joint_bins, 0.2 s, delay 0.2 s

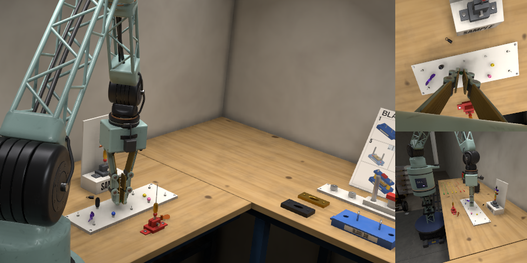R joints -33 54 102 1 24 -37, 694 431 48, 1 1 -100, 94 -35 0, 11. Torso joints 241. Base. Camera -582 -853 940, 74 58 -34, 64 -76 9

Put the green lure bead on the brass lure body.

135 115 136 128 133 127 0 128 128 128 128
